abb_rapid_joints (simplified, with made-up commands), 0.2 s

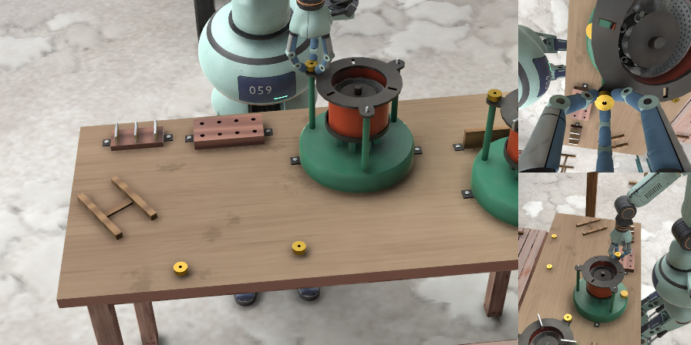R joints -18 -7 134 -3 45 36, 277 88 229, 0 0 -100, 96 -28 0, 21, tips 0 -18 147, 17 10 147, -15 10 146. Torso joints 278. Base. Camera 1838 -93 1289, -75 2 -66, 8 100 -5
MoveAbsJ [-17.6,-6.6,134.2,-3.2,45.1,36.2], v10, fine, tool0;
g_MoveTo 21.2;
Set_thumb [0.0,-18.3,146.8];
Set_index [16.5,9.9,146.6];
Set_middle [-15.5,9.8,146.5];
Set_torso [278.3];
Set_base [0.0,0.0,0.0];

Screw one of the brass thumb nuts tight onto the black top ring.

MoveAbsJ [-17.8,-6.7,134.2,-3.5,45.3,62.7], v10, fine, tool0;
g_MoveTo 6.2;
Set_thumb [0.0,4.2,135.0];
Set_index [-10.3,-6.0,128.6];
Set_middle [7.9,-7.8,129.4];
